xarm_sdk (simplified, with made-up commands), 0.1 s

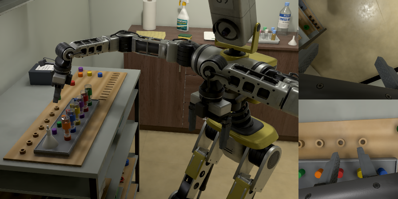R 510 -521 954, 21 -16 -96, -59 -81 0, 35. L 362 179 1061, 0 0 -100, 0 100 0, 110. Base. Camera 1043 745 1607, -57 -69 -45, -78 63 1
right.set_servo_cartesian([509.5, -521.4, 954.1, 179.8, -15.3, -35.8])
right.set_gripper_position(268)
left.set_servo_cartesian([362.0, 179.0, 1060.9, -180.0, 0.0, -180.0])
left.set_gripper_position(850)
base.move(0.0, 0.0, 0.0)

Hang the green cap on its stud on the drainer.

right.set_servo_cartesian([487.8, -568.7, 943.3, 179.8, -11.2, -39.8])
right.set_gripper_position(299)
left.set_servo_cartesian([362.0, 179.0, 1060.6, -180.0, 0.0, -180.0])
